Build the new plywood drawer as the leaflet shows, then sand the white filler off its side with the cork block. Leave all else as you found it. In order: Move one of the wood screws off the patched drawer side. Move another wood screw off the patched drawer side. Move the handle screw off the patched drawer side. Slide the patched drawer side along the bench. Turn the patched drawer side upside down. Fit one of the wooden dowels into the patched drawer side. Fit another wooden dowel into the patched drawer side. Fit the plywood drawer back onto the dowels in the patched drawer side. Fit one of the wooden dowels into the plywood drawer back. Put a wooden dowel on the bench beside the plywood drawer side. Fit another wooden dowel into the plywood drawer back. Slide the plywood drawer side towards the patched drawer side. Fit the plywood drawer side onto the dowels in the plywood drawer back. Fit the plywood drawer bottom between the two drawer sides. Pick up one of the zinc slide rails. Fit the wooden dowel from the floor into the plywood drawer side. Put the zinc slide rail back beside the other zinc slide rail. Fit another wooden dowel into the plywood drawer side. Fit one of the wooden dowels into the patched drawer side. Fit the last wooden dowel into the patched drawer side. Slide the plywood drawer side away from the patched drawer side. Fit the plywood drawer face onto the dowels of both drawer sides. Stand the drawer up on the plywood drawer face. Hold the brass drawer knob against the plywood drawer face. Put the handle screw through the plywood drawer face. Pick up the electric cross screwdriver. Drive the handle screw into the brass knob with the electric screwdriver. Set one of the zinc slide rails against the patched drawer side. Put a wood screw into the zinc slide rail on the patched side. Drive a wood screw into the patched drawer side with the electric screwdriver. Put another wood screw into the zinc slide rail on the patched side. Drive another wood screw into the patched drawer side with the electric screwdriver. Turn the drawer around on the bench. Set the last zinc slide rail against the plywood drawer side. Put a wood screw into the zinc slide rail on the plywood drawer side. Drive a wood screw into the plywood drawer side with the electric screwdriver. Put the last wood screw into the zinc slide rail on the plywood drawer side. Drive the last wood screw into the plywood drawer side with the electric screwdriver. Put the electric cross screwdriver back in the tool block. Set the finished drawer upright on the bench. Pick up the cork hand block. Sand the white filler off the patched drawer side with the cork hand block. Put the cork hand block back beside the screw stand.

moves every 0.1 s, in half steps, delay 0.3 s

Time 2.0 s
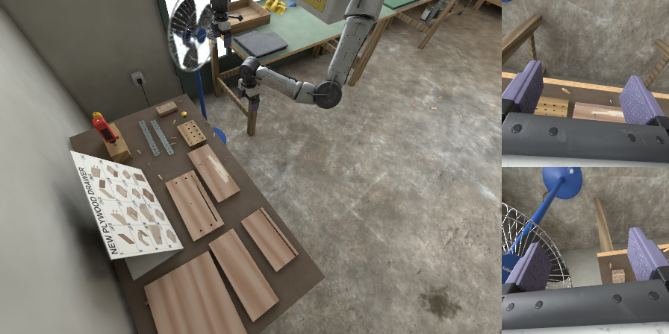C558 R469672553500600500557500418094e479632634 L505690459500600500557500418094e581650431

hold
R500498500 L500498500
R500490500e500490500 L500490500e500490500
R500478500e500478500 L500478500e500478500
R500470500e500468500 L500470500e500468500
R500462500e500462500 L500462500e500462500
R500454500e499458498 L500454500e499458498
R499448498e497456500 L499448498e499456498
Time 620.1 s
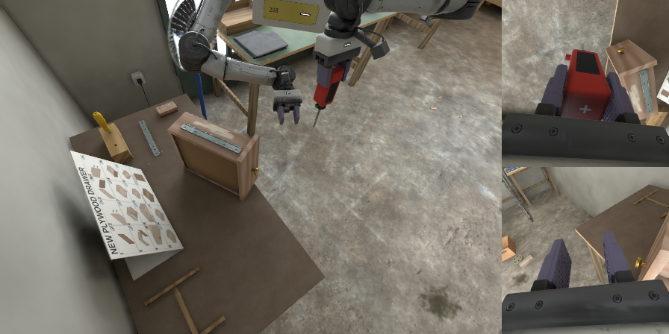C558 R539645388505515401400504496045e457615435 L558593376513598484412504454042e626555412

R463590500490544503500
R464590499488540501500e553560528
R466590500490534500500e550554528
R467590499496522501500
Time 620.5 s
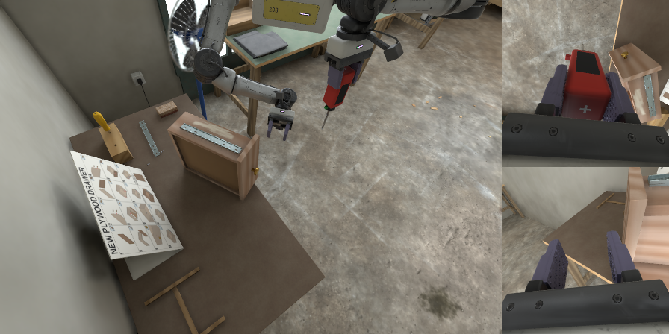C558 R530665388473506404404503527049e466631441 L562593376513598485412504454042e632555414

R469592498498510501500
R470592497
R472588496
R478572497
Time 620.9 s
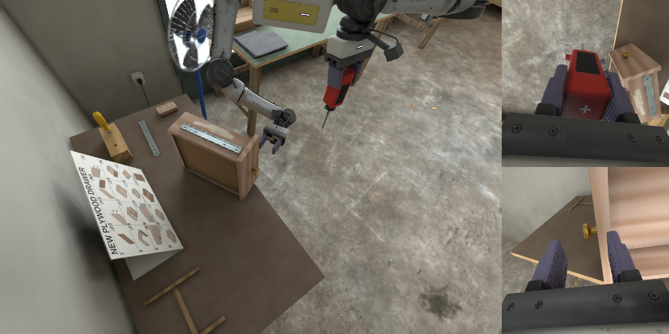C558 R523684387453500412412505547049e475643447 L562593376513598485412504453042e632555414

R483552497
R492528499
hold
hold
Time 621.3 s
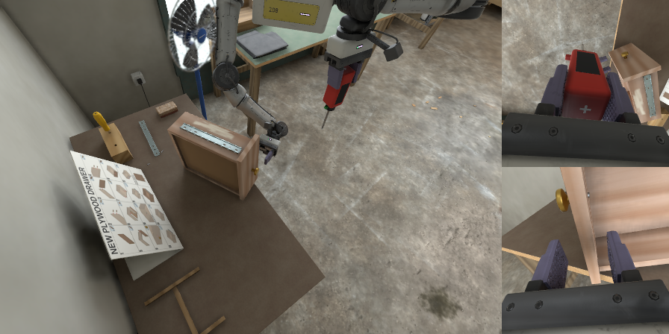C558 R518701387453499412412505547049e480651453 L562593376513598485412504453042e632555414

hold
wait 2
R497498490
R493498478
R489498468
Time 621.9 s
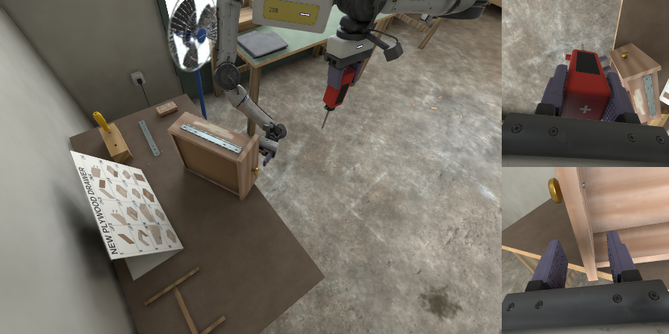C558 R517703387453500412412505547049e481652455 L562593376513598485412504454042e632555414

R487498465
R485498466
R484500467
R482500466502500499500
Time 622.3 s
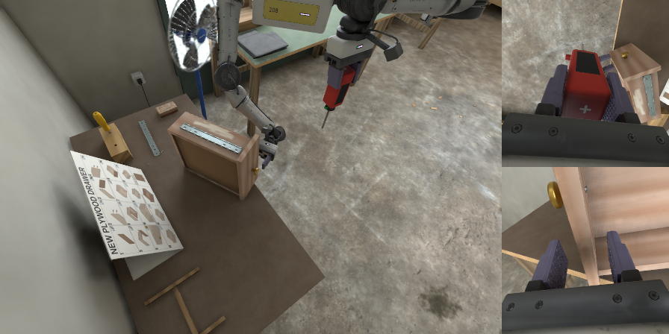C558 R515703382453500412412505547049e482651454 L562593376513598485412504453042e632555414

R482500466
R482498466
R483500470
R490500483
